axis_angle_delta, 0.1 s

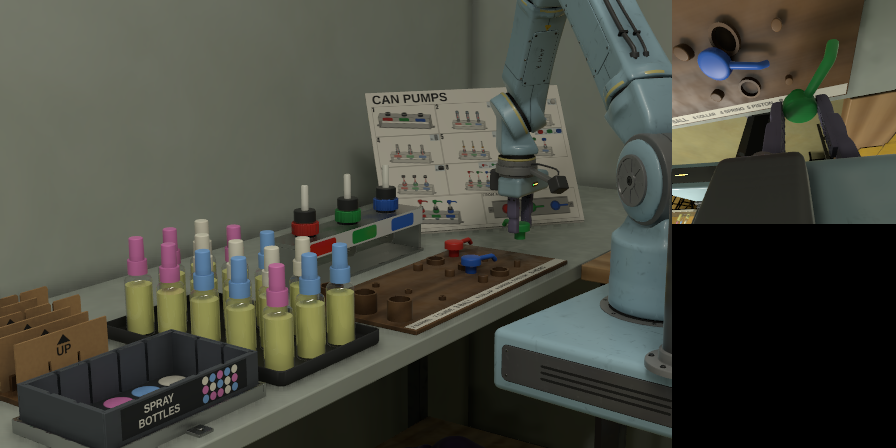R 465 -246 863, 1 -1 -100, 8 -100 1, 32. Base. Camera -595 1309 1298, 67 -71 -22, -73 -69 -2

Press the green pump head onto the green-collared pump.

position: 3.4 2.8 2.9; rotation: 0.53 0.33 0.79 0.1; gripper: 2.3
base: 0.0 0.0 0.0
